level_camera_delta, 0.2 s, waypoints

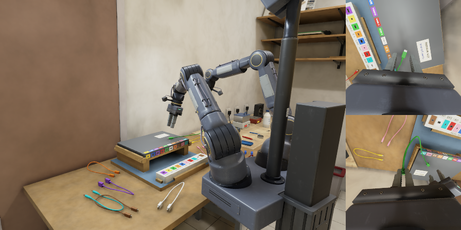R 173 246 1357, -28 95 14, -43 0 -90, 9. L -6 332 1272, -23 97 -11, -45 0 89, 36. Base. Camera 543, 0 21 98, 100 -2 0

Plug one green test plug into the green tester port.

R500500500500500500491 L500500500500500500500 B500500500
